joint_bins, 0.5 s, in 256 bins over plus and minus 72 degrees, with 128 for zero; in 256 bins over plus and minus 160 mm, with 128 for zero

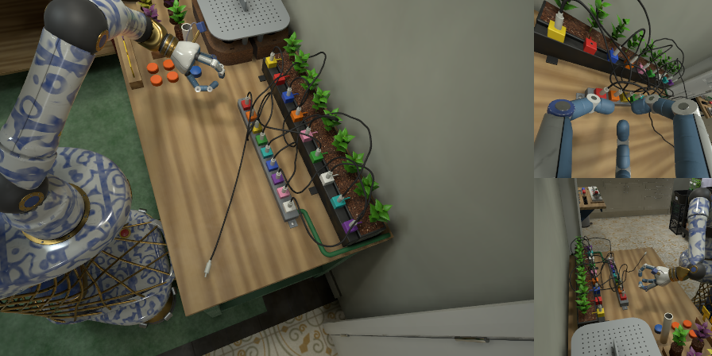R joints -30 46 27 98 92 -81 34, 560 241 154, 73 -52 -45, -47 -85 22, 26, tips 0 -21 132, 18 11 133, -18 11 132. Torso joints 505. Base. Camera 379 -404 929, 23 36 -90, 93 -35 9

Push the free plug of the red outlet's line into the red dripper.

156 115 141 123 173 114 58 48 128 128 128 128 128 128 128 128 128 128 128 128 128
